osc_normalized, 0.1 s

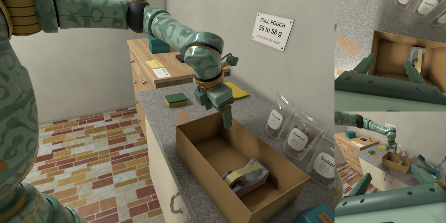R 379 -76 1238, 26 91 -32, 93 -15 34, 110. L 534 403 1040, 21 29 -93, 76 -65 -3, 85. Camera 600 -74 1375, -35 74 -58, 90 43 -1

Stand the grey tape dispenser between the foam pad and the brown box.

[0.000, 0.000, 0.000, 0.000, 0.000, 0.000, -1.00, 0.095, -0.103, -0.004, -0.007, -0.014, 0.018, -0.54]
